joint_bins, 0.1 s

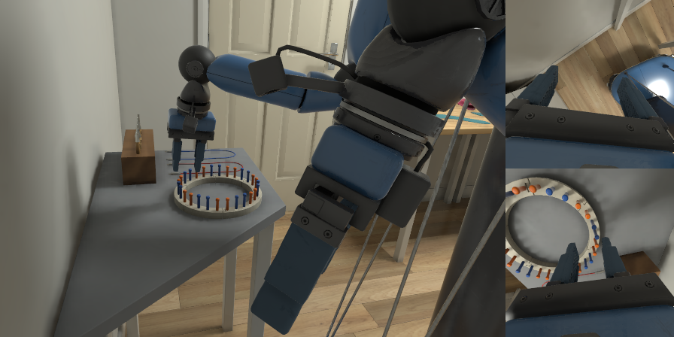R joints 12 1 101 -5 -94 73, 455 -314 93, 10 -11 -99, 99 9 9, 38. L joints 4 -15 136 1 -101 138, 387 230 213, 34 0 -94, -60 -78 -21, 94. Torso joints 747. Base. Camera 482 446 397, -21 -90 -38, -98 21 6

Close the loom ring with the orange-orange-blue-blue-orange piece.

131 116 146 134 133 125 103 128 129 127 128 128 128 255 128 128 128 128
